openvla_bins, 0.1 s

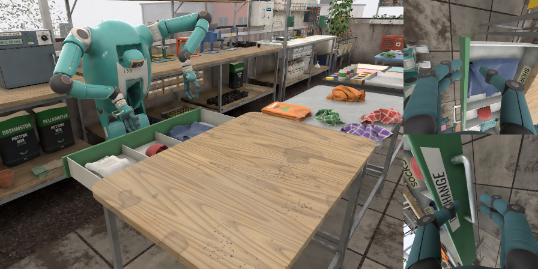R -346 -25 1534, 54 84 -6, -52 39 76, 34, tips 0 -26 146, 12 25 147, -12 25 146. L -46 -231 1722, 24 95 20, 72 -4 -69, 32, tips 0 25 145, 12 -24 147, -12 -24 147. Base. Camera 1317, -1 -92 -39

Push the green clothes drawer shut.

130 133 128 127 129 127 68 128 128 128 128 128 128 128 128 128 128 128 128 128 128 128 64 128 128 128 128 128 128 128 128 128 128 128 128
